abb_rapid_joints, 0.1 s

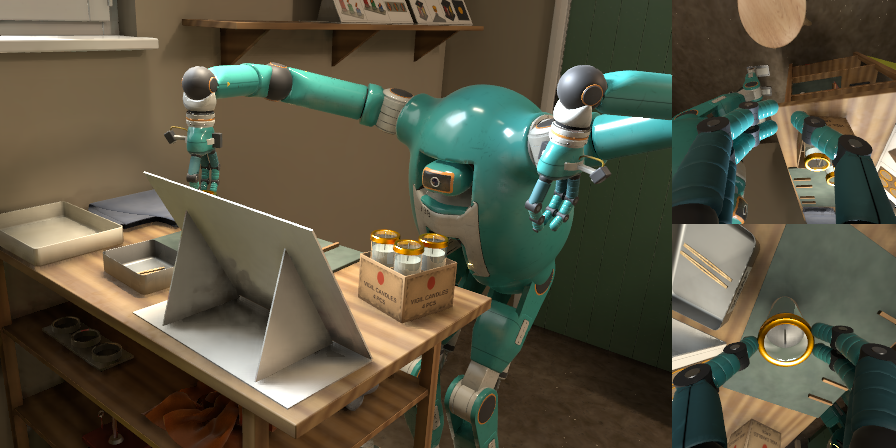R joints 115 65 -83 68 -78 92 -12, 614 -296 158, 0 0 -100, -77 -64 0, 52, tips 0 -34 145, 12 34 146, -12 36 147. L joints 97 120 -59 123 -54 93 27, 320 370 216, -7 -16 -98, 99 -9 -6, 12, tips 0 16 146, 12 -14 146, -12 -14 146. Torso joints 416. Base. Camera 1279 912 546, -63 -71 -32, -76 65 4
T_ROB_R: MoveAbsJ [114.6,64.5,-82.6,67.9,-77.7,92.3,-11.5], vmax, fine, tool0;
T_ROB_R: g_MoveTo 52.1;
T_ROB_R: Set_thumb [0.0,-33.8,145.3];
T_ROB_R: Set_index [11.5,34.4,146.3];
T_ROB_R: Set_middle [-11.5,36.4,146.5];
T_ROB_L: MoveAbsJ [96.9,119.8,-59.1,123.3,-53.8,92.8,26.7], vmax, fine, tool0;
T_ROB_L: g_MoveTo 12.3;
T_ROB_L: Set_thumb [0.0,15.6,145.8];
T_ROB_L: Set_index [11.5,-13.7,146.5];
T_ROB_L: Set_middle [-11.5,-13.8,146.5];
Set_torso [416.0];
Set_base [0.0,0.0,0.0];

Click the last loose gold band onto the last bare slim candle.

T_ROB_R: MoveAbsJ [114.0,64.6,-82.6,68.3,-77.9,91.6,-11.3], vmax, fine, tool0;
T_ROB_R: g_MoveTo 37.1;
T_ROB_R: Set_thumb [0.0,-29.6,144.7];
T_ROB_R: Set_index [11.5,31.5,145.8];
T_ROB_R: Set_middle [-11.5,32.6,145.7];
T_ROB_L: g_MoveTo 12.1;
T_ROB_L: Set_index [11.5,-13.2,146.3];
T_ROB_L: Set_middle [-11.5,-13.3,146.3];
Set_base [0.0,-0.2,0.0];
